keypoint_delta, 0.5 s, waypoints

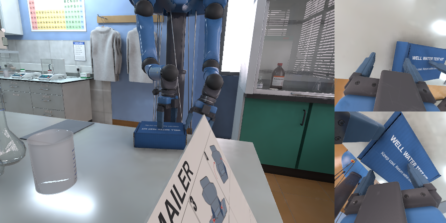R 8 286 848, -2 100 -5, -57 -5 -82, 94. L 135 299 797, -32 91 -25, -95 -32 7, 81. Base. Camera 1167, 1 26 96, 100 -3 0

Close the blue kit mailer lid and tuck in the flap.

R497506497507495511503507513 L496510502513509504507498504 B500500500
